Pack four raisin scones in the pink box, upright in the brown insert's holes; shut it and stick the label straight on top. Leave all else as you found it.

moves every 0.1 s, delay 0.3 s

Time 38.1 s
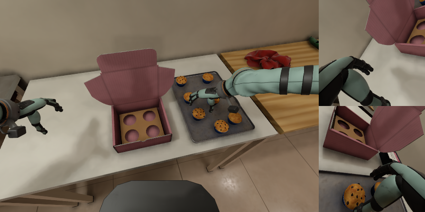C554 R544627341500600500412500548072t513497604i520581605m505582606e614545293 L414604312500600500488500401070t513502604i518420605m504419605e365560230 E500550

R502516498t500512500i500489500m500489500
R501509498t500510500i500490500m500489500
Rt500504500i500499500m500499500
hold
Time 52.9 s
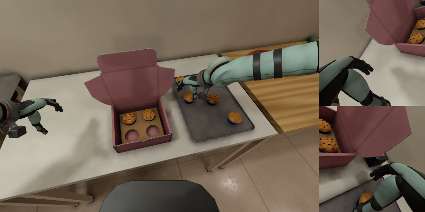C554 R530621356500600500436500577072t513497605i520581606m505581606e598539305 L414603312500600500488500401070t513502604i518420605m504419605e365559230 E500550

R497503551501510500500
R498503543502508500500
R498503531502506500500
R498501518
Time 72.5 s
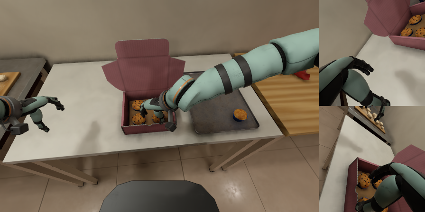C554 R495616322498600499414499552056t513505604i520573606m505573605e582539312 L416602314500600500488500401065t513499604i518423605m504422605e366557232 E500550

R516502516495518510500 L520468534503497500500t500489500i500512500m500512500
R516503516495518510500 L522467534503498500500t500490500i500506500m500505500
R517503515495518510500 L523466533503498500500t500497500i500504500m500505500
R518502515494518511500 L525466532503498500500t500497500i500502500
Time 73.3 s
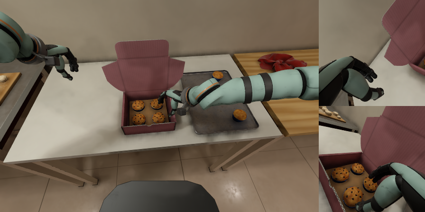C554 R507619336466594491453491588056t513505604i520573606m505573605e601555304 L433578342500600505496505400023t513479605i518444605m504444605e373555271 E500550

R510500508497510506500 L540479523504497500500t500499500i500499500m499500500e537496540
R505500504499506503500 L543483520505497499500i500499500
L546487517505496499500
L548489514504496500500
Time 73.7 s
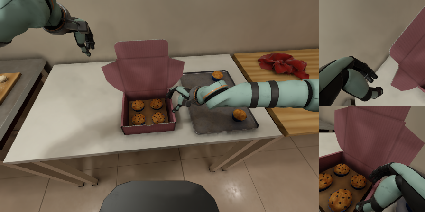C554 R513620342452588494477494597056t513505604i520573606m505573605e607562299 L448566355499600510501510400018t513476604i518446605m504445605e386552291 E500550

L549492512504496500500
L543494510504497499500
R500498499 L533495508503497499500
L519497504502498499500
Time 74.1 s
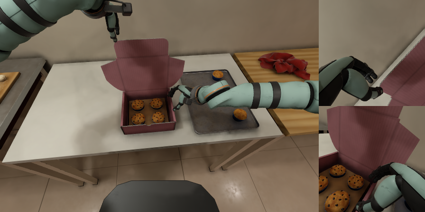C554 R514619342450587496481494598056t513505604i520573606m505573605e608563298 L469561363498599515507515401020t513477604i518445605m503444605e404547305 E500550

L506498500
hold
hold
hold
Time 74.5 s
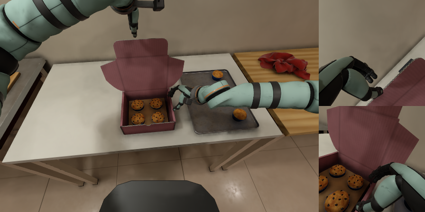C554 R514619342450587496481494598056t513505604i520573606m505573605e607563298 L481560367497598518511518402020t513477604i518445605m503444605e417544311 E500550

hold
hold
R499499498 L499499498
R498499498
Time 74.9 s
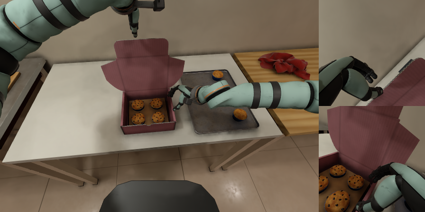C554 R514619342450587496481494598056t513505604i520573606m505573605e608563298 L481560367498598518511519402020t513477604i518445605m503444605e418545311 E500550

hold
R499498499
hold
R500501499 L500501499
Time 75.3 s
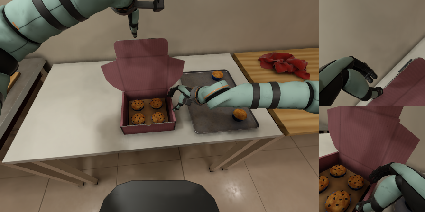C554 R513619342450587496481494598056t513505604i520573606m505573605e607563298 L481560367498598518511519402020t513477604i518445605m503444605e417545311 E500550

R500508499e499504500 L500510499
R500513499e497508500 L500518498e500517501
R500513499e498509500 L500522498499500500500
R500509498 L499524499t500496500i500503500m500504500
R500503499 L499522499t500495500i500504500m500505500
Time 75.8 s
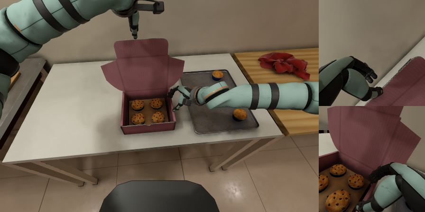C554 R513621342450587496481494598056t513505604i520573606m505573605e607564298 L481562367498598518511519402020t513477604i518445605m503444605e417546311 E500550

Rt499501500 L500516499i500504500m500505500
L500508499t500496500i500504500m500505500
Lt500496500i500504500m500505500
Lt500496500i500504500m500506500
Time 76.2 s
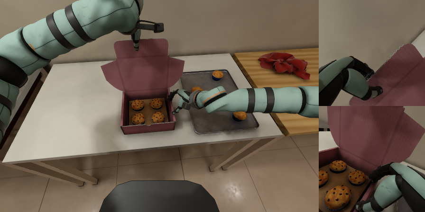C554 R514625342450587496481494598056t514505604i520573606m506573605e607566298 L481573367498598518511518402015t513474604i518447605m503447605e416554311 E500550

Lt500496500i500505500m500506500
Rt498501500 Lt500496500i500505500m500505500
Lt500499500i500505500m501501499
Lt500497499i500501500m501502499
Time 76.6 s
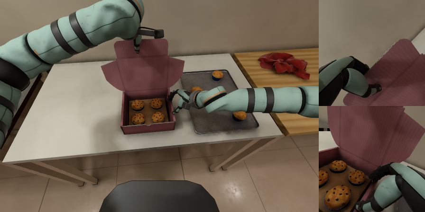C554 R514625342450587495481494598056t514505604i520573606m506573605e607566298 L481575367498598518511518402005t513470604i518452605m503453606e416555311 E500550

L499499498503500500500t501492497i500503498m501504498
L499500496509500501500t501486495i499506497m500506498
L500500494514500502500i499507496m500506497
Rt497502500 L500500492516500502500t501487495m500507497
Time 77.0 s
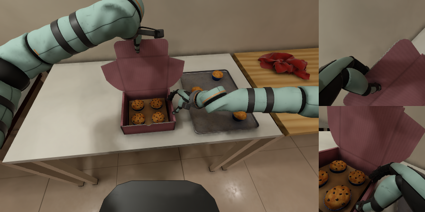C554 R514625343450587495481494598056t513505604i520573606m506573605e607566298 L481575367498598518511518402001t513469605i518456606m504455606e416555311 E500550

L500501492517500501500
L500502492517500501500
L500503492517500502500i500508497m501507496
Rm499499500 L500503493517500502500
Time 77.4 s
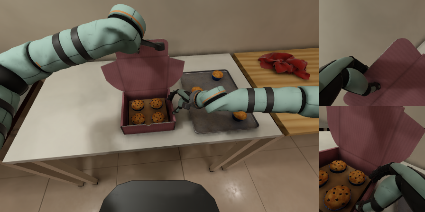C554 R514625343450587495481494598056t513505604i520573606m506573605e607566298 L481575365496593536510536407000t513467604i517456605m503456606e414558310 E500550

L500505493517500502500
L500506494517500502500e499511497
Rm500499500 L500507494517500502500e499509497
L500508495517500502500e500512497
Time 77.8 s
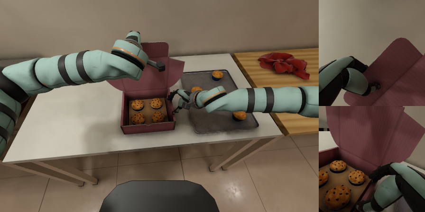C554 R514625343450587495481494598055t513506604i520573606m505573605e607566298 L481576363494581559509559420000t513466604i518455605m503456606e412564309 E500550

L500509496517500502500e501512498
L500509497517500502500e502510498
L500510497516500502500t501490497m500508496e503511498
L500511497516500502500e504511498
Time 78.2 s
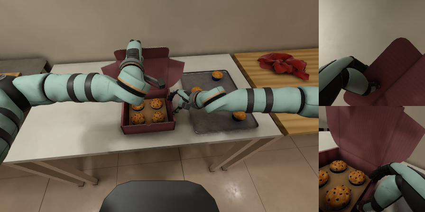C554 R514625343450587496481494598055t513506604i520573606m505573605e606567299 L482577361492563578507578438000t513466604i518455605m504455606e412569308 E500550

L500512498517500502500e505513498
L500513499517500502500t501492497i498510496m501510495e506512498
L499514500516500502500e507512499
L499514500516500502500e507513498
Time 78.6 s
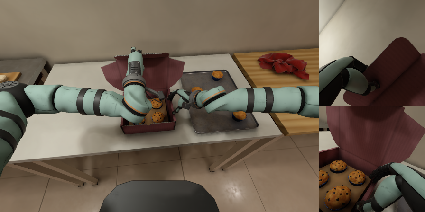C554 R514625343450587495481494598055t513506604i520573606m505573605e607566299 L482579360490540591505592460000t513464604i519454605m503454606e413574307 E500550

Rt497500501 L499514501515500502500e507516496
L499514502514500502500e507519494
Rm500501500 L499512502510500501500
hold
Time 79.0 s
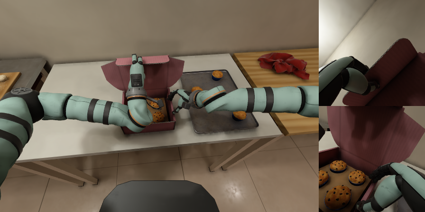C554 R514625343450587495481494598055t513506604i520573606m505573605e606566299 L482583359490515598502599485000t513465604i517454605m503454606e415579306 E500550

R499501499t497500499
hold
Li500508497m501509496
L499498501495499500500t501495498i500504498m500504498
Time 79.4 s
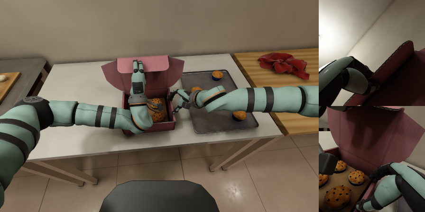C554 R514625343450587495481494598055t513506606i520573606m505573605e607566299 L482586359490499599500600501000t513466604i517455605m503454606e417584305 E500550

Rt497499499i500501500m500501500 L499492500489499499500t500501500i499500500m499500500
Rt497497499i500502500m500502500 L500487500485500498500i500499500m500499500
Rt497500500i500501500m501500500 L499486501483500498500
R504492501500501501500t499506500i500494500m500494500 L499485499483500498500
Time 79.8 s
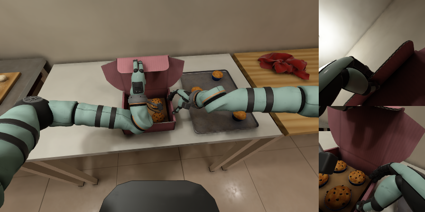C554 R514625343450587495481494598055t513506605i520573606m505573605e606566299 L482586359489502599500600498000t513466604i517455605m504454606e417584305 E500550

R512479504500501503500t500513500i500489499m500488500 L499484495483500498500t500502500i500499500m500498500e495488502
R519472511500503508500i500489500m500488500 L499479484485500498500t500508500i500492500m500491499e495492501
R522473520498507515500t501511500i500488500m500488500 L499472470487501498500t500512500i500490500m500490499e496502498
R523475526497508519500t501501500i500498500m500499500 L489480471487503493500t500509500i500492500e487507491
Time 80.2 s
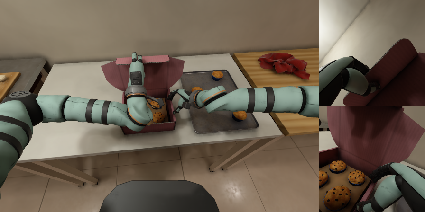C554 R514624343450586495481494598054t511506604i520573606m506572605e607565298 L482581359490526596503597474002t513467604i517453605m503453606e414579305 E500550

R524476529498509520500t501507499i499496499m500497499 L476497482486505486500m500497500e471503483
R522476532498509521500t500502500i500496500m500497500 L467509492486507480500t500501500e456494475
R520475534497509522500t500503500i500496500 L462516499486508477500i501500500e447484468
R515475534497509519500i501500500m500499500 L461519501486508477500e446475462
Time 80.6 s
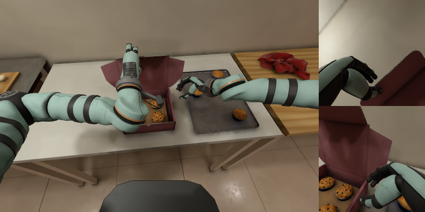C554 R523612352433575498491494599029t513518604i520560605m506559605e614560292 L480573349495548588508588453020t513477604i517444605m503444605e409579303 E500550

R508478531498508515500t500507499i500497499m500497499 L462520501485508477500e450470457
R503484521499505510500t500499500i500499500m500499500 L463520501485508476500e456468453
R501493508500502505500t500504500i499497500m500497500 L464520501486509476500e464468452
Rt500498501i500501501m500501501 L465519504486509477500
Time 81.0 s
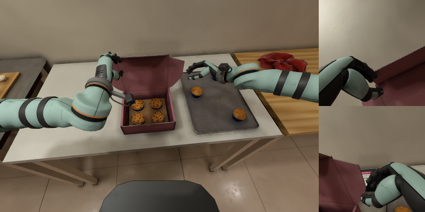C554 R532601367414550506506499600023t513521604i520557605m505557605e616558290 L466580347523563574527569433022t513478604i518443605m503443605e388573289 E500550

L466519507485509477500
Ri500501500m500502500 L468518514485509476500e490495474
L471517523485509476500e496508488
R500499500 L478512529487508479500
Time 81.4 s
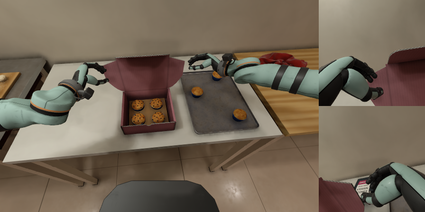C554 R533597373410542509510500599019t513524604i520556605m505555605e615559292 L451590348555563555537540416022t513478604i518443605m503443605e372559269 E500550

L487505532491506483500
L495501524494504490500
L500499509
L501497499500500499500
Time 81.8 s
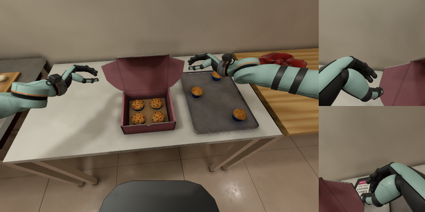C554 R533597373410542509510500599021t513522605i520556605m506557605e615559292 L439597357581549533534508406022t513478604i518443605m503443605e370559263 E500550

hold
hold
hold
L501500500
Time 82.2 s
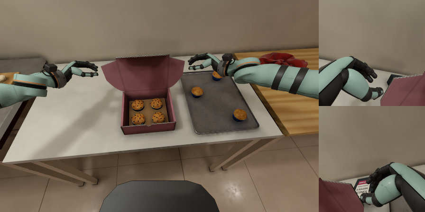C554 R533597373410542509510500599022t513522605i520556605m506557605e615559291 L437597363586542528531500405022t513478604i518443605m503443605e371558267 E500550

hold
R501499499
hold
hold
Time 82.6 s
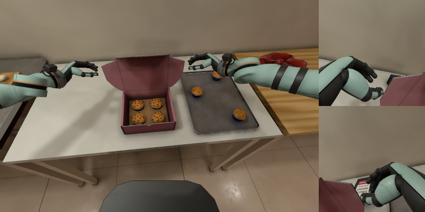C554 R533597373410542509510500599022t513522605i520556605m506557605e615559292 L437597363586542528531500405022t513478604i518443605m503443605e372558268 E500550

hold
R499499499 L501498498
R491499497 L508498497
R483499495 L515499495
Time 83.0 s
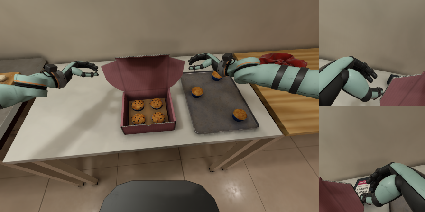C554 R533597373410542509510500599022t513522605i520556605m506557605e615559292 L437597363586542528531500405022t513478604i518443605m503443605e371558268 E500550

R479499495 L520499497
R478498495t500503500i500498500m500498500 L523498500t500498500i500503500m500503500
R479498495t500506500i500496500m500495500 L523498501t500496500i500505500m500505500
R482499496i500496500 L520499500t500496500m500505500
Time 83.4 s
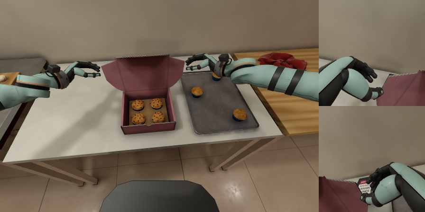C554 R529598372410542509510500599022t513522605i520556605m506557605e614562292 L440597362586542528531500405022t513478604i518443605m503443605e372559268 E500550

R490499497t500505500i500495500m500495500 L511498500t500496500i500505500m500505500
R497498498t500505500i500495500m500495500 L503498499t500496500i500505500m500505500
Rt500505500i500495500m500495500 Li500505500m500505500
Rt499505500i500495500m500495500 Lt500496500i500506500m500505500
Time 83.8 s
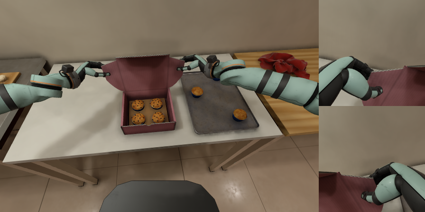C554 R520598371410542509510501599014t513527605i520553605m506553605e610570294 L450597363586542528531500405015t513475604i518447605m503447605e374563273 E500550

Rt499505500i500495500m500495500 Lt500496500i500506500
Rt500500499i500495500m500495500 Lt500496500i500505499m500500499
Rt500503499i500499500m500499499 Lt500496500i500504499
R499499496500505500500t501509497i499498499m499497498 L501499497500494500500t500499499m500502499
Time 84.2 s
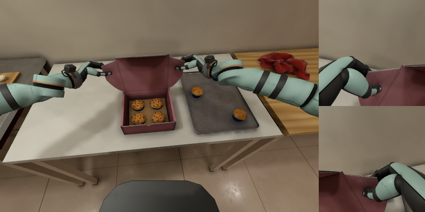C554 R519597371410542509510500599003t513532605i520548605m506547605e610570294 L451597363586542528531500405006t513471604i518453606m503452606e374563273 E500550

R499499494500512499500t501515495i499497498m499495497 L502499495500488500500t500494497i499505498m500504499
R500499493500516500500t501515494i499495497m499493496 L503498494500484500500t501489496i498509497m500506499
R500499493500518500500 L503498494500482500500t501487495i498509496m500505498e507534497
R500499493501519500500t502513495m499491496 L504499493500482500500e512544496
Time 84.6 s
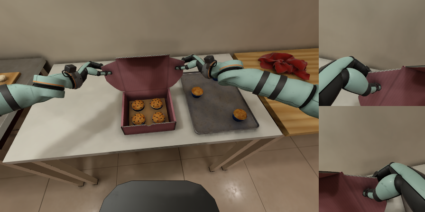C554 R518598370410542512513500599000t513533605i520545606m506546606e610573293 L451597363585542531534500406001t513469605i519456606m503453605e374564272 E500550

R499499492501519500500 L504499492500481500500e517547497
R498500491500519500500m500490495 L505499491501481500500i500508497e524550498
R497500490500519501500 L505500491501481501500t503488496m501506497e532554498
R496499489501519501500e462539490 L507500490501481500500e541557497
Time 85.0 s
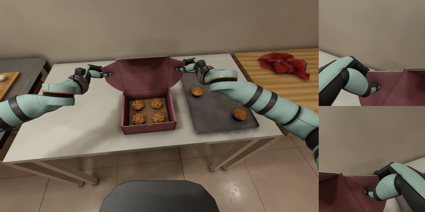C554 R519598369416543535538500592000t512535604i520545605m505547606e605590288 L451597361575542552557499418000t512468604i517458605m503454605e377578271 E500550

R494499488501518501500e451545484 L509500490501481499500e550556496
R492500487501518501500e446541482 L510500490501481499500e556551496
R490500486502518501500e446532482 L512500489502482499500e559542495
R487501485503516502500e453522484 L516501488503485499500e555533493
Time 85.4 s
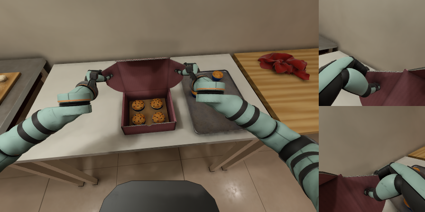C554 R518598366429542557563500578000t512535604i520545605m507547606e594604285 L452598358557542571578500437000t512468604i517457605m503454605e390601269 E500550

R484502485503512502500t503510496i498493498m497488494 L518502488503488499500e549524491
R483502486503507502500 L519503490503493499500t502491497i500511496m500507497e539517490
R482503488503502502500 L519503492503497499500e528512489
R486507487503500502500t502511496m500491496 L516506490503500499500e519510485
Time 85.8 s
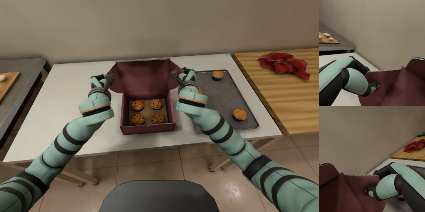C554 R516598361446539575581500558000t512537604i520546605m507548606e572619277 L456598354537539584592500460000t513466603i517456606m503454605e413619266 E500550

R490510484502499502500 L513509486503501499500t499489496i498511496m501502499e512510479
R493514481502498501500 L511512483503501498500e508510474
R494516481501498501500 L509515482503502498500e506508472
R495519482t499511496 L508517483t499490496i496514494m500506497e504507471
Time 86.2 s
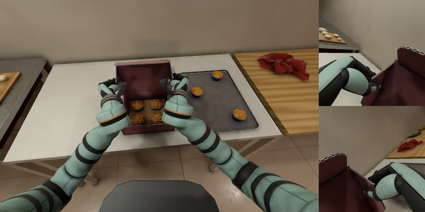C554 R511600355451534581586500552000t514534604i520547606m504546605e566622273 L461600350531535589594500467000t515468604i520454607m503456605e426625260 E500550

R496521484499497501500e506507481 L507519485e501504475
R496522487e503507477 L507520488e500502477
R496522489t501509497m499488494e503506480 L505521490e502502477
R497521491e503505483 L504520491t502491497e500501480
